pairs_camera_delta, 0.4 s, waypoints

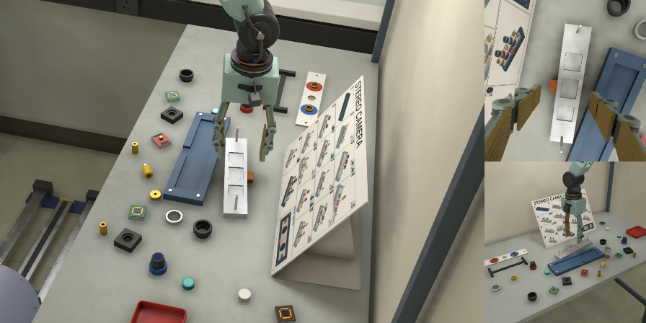R 0 -30 1458, -8 74 67, -100 -6 -5, 88. Base. Camera 1851, 8 -74 -67

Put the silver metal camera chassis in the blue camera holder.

position x=-7 y=+49 z=+43 rotation rx=+0.0 ry=+0.4 rz=-0.5 | base forward=+0 left=+0 turn_left=+0.0
